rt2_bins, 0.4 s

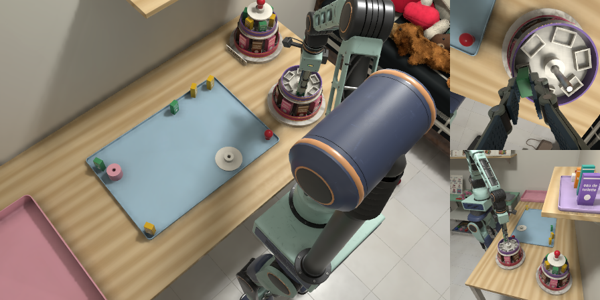R 370 -328 184, 0 0 -100, 64 -77 0, 18. Base. Camera -136 499 1374, 36 -34 -87, -66 -75 2

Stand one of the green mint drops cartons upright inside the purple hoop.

0 128 128 117 128 128 128 224 128 128 128
